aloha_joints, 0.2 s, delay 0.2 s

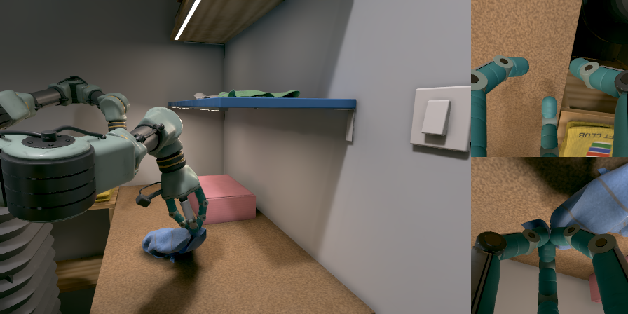R joints 79 35 -77 101 -147 108 125, 571 -160 109, 30 3 -95, 10 99 6, 0, tips 0 -9 143, 6 5 144, -6 0 143. L joints 121 61 -123 127 -101 78 -106, 398 260 149, 6 -18 -98, -80 -59 6, 48, tips 0 32 146, 28 -16 147, -28 -16 147. Torso joints 307. Base. Camera 458 -805 385, 31 94 -17, 95 -31 1
[2.116, 1.064, -2.153, 2.209, -1.764, 1.364, -1.847, 0.34, 0.000, 0.032, 0.146, 0.028, -0.016, 0.147, -0.028, -0.016, 0.147, 1.387, 0.616, -1.347, 1.769, -2.561, 1.887, 2.185, 0.00, 0.000, -0.009, 0.143, 0.006, 0.005, 0.144, -0.006, 0.000, 0.143, 0.307, 0.000, 0.000, 0.000]

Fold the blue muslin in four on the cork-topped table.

[2.116, 1.064, -2.154, 2.210, -1.764, 1.364, -1.847, 0.34, 0.000, 0.032, 0.147, 0.028, -0.016, 0.147, -0.028, -0.016, 0.147, 1.365, 0.636, -1.395, 1.676, -2.530, 1.787, 1.960, 0.09, 0.000, 0.006, 0.134, -0.016, -0.009, 0.126, 0.016, -0.009, 0.126, 0.307, 0.000, 0.000, 0.000]
